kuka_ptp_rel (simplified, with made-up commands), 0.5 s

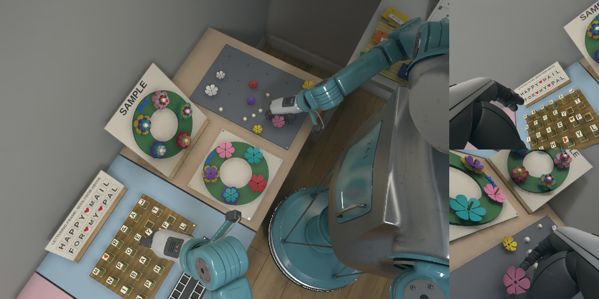R joints -7 45 -37 128 -4 -66 57, 319 -223 33, 1 0 -100, 100 0 1, 25, tips 15 19 125, 15 74 126, 6 43 71. L joints 64 57 -51 124 52 -89 55, 473 250 303, 0 0 -100, -100 0 0, 96, tips 15 12 123, 21 -106 124, 4 -106 125. Torso joints 391. Base. Camera 344 286 1092, 11 -33 -94, -97 -25 -2

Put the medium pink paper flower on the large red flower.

R: PTP_REL {A1 9.44, A2 -13.64, A3 -9.17, A4 0.89, A5 -3.15, A6 -12.18, A7 -8.05}
R: GRIP(20.7)
R: SET_middle({middle_x 0.0, middle_y 0.1, middle_z -1.2})
L: PTP_REL {A1 0.06, A2 -0.04, A3 0.00, A4 0.03, A5 0.01, A6 -0.09, A7 0.03}
